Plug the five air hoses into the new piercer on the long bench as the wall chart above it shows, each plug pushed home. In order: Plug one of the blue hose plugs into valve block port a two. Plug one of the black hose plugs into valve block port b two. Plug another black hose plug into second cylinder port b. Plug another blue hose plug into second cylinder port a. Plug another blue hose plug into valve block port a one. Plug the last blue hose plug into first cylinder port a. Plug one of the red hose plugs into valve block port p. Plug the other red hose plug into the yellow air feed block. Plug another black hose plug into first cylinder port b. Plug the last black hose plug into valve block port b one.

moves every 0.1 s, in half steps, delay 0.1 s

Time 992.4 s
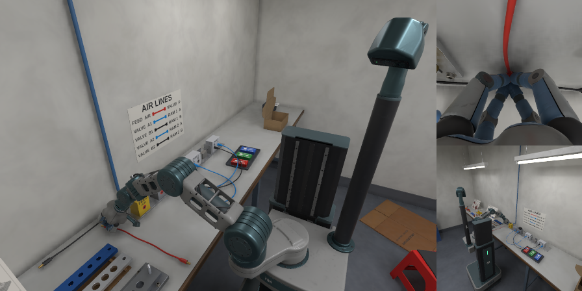C528 R383705441443580520423457452000t500489659i515500659m500508657r492500658e473613401

R502450504t500537471i451500456m500457459r545500456
R505434506t500533476i456500465m500463468r540500465
R511416512t500528482i462500474m500469476r534500474
R517404517t500524485i468500479m500474481r528500479
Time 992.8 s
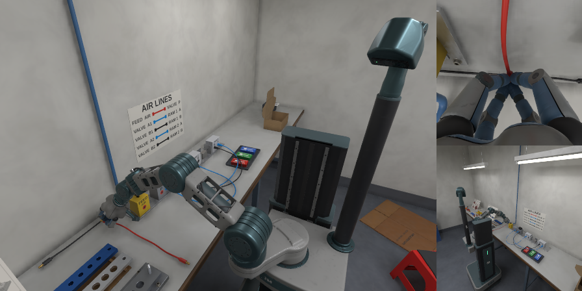C528 R383696442443580520423457452000t500489659i515500659m500508657r492500658e476608400

R522398525500508500500
R522398528500518500500t500527482i463500474m500469476r533500474e533462481
R522398528500520500500t500531479i459500469m500465471r538500469e530466482
R525396527500520500500t500534475i455500463m500461466r541500463e524468487
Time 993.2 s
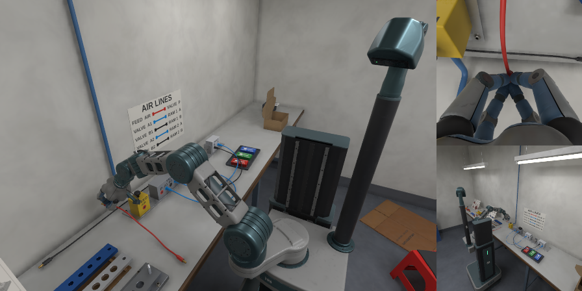C528 R387675447444580523421457457001t500489660i516500659m500509657r492500658e483599398

R527398534500520500500t500537472i451500458m500458461r544500458e523470492
R529400535500518500500t500539468i449500452m500455455r547500452
R531402536498518499500
R534404539498518499500
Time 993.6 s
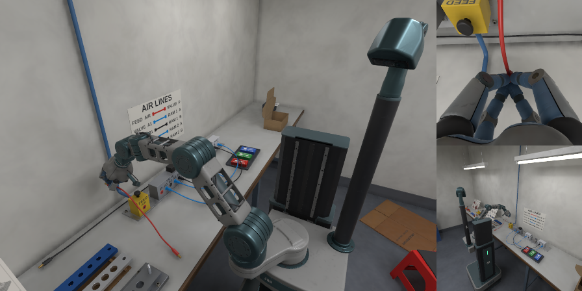C528 R393654453447579531416457468000t500489659i516500659m500508657r492500658e488592396

R539408542500520500500
R544414548500520500500
R551424556501518498500
R558438563501514498500
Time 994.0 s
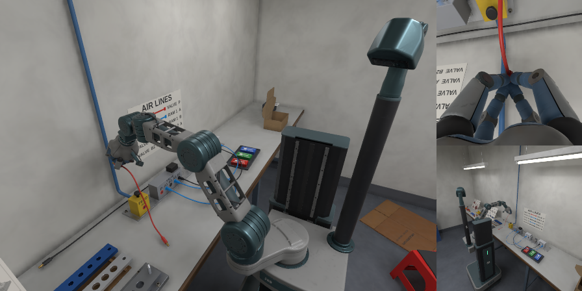C528 R402634462452580537412457480000t500489659i516500659m500508656r492500658e492588397

R569462568500512500500
R576484573500512500500t500537471i450500456m500458459r545500456
R579504573500514500500t500533476i456500465m500463468r540500465
R576522566500512500500t500528481i462500473m500469476r534500473
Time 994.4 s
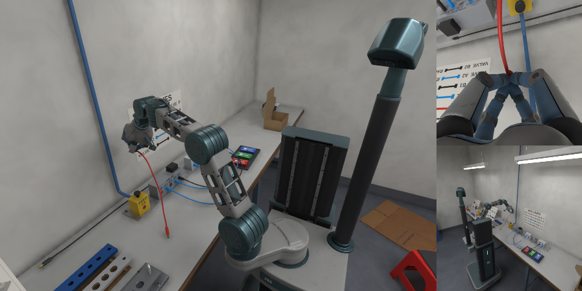C528 R416626476456580542411457488000t500489659i516500659m500508656r492500658e497585401

R569548548500504500500t500523487i469500481m500476484r527500482
R556572528498494499500t500522487i470500482m500477484r526500482
R540588502498486499500
R528598485500484500500t500526483i465500477m500471479r531500477
